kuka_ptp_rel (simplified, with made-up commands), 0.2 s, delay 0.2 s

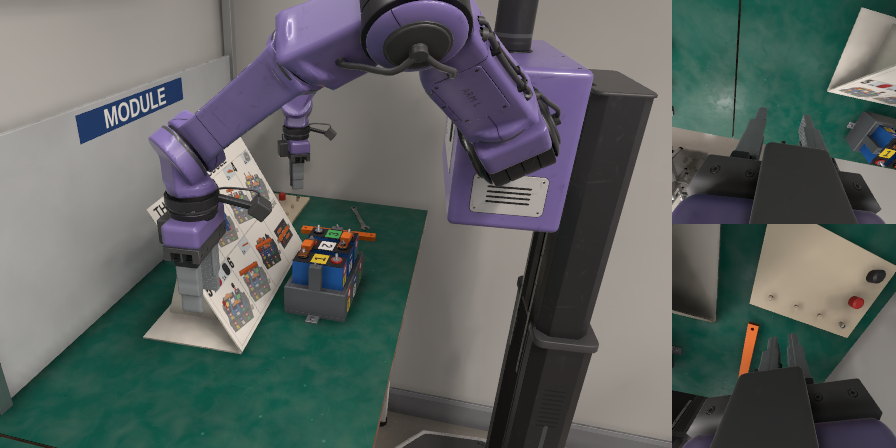R joints 132 18 -4 102 -10 -34 -17, 481 -346 911, 0 0 -100, 44 -90 0, 14. L joints 149 43 11 110 -39 -63 43, 466 337 1013, 0 0 -100, -3 -100 0, 46. Torso joints 820. Base. Camera 195 943 1435, 12 -89 -44, -99 -15 3

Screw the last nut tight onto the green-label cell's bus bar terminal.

R: PTP_REL {A1 -3.96, A2 1.89, A3 -0.80, A4 -6.44, A5 3.34, A6 -2.15, A7 3.74}
L: PTP_REL {A1 0.03, A2 0.07, A3 -0.05, A4 0.01, A5 -0.03, A6 0.01, A7 -0.05}
